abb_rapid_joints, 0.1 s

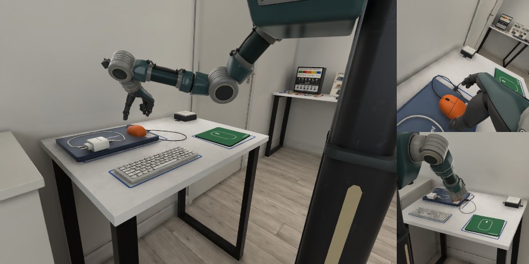R joints 36 4 -47 78 -13 -113 126, 583 -65 849, 30 -1 -95, 4 -100 2, 85, tips 15 -3 124, 23 97 125, 7 97 125, -10 40 66, -22 39 59. Torso joints 749. Base. Camera -39 430 1027, 53 -80 -30, -82 -56 5
MoveAbsJ [36.4,4.3,-46.6,78.4,-13.1,-112.6,126.1], vmax, fine, tool0;
g_MoveTo 85.4;
Set_thumb [15.3,-3.4,124.3];
Set_index [23.3,96.6,125.2];
Set_middle [6.5,97.2,124.9];
Set_ring [-9.8,40.3,66.0];
Set_little [-21.7,38.9,59.3];
Set_torso [749.5];
Set_base [0.0,0.0,0.0];

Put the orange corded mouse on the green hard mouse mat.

MoveAbsJ [36.1,4.3,-46.6,77.8,-13.2,-112.1,126.4], vmax, fine, tool0;
g_MoveTo 85.2;
Set_thumb [15.1,-3.7,123.9];
Set_index [23.4,96.5,125.1];
Set_middle [6.6,97.0,124.9];
Set_ring [-9.9,40.5,65.4];
Set_little [-21.6,39.6,59.2];
Set_base [0.1,0.0,0.0];
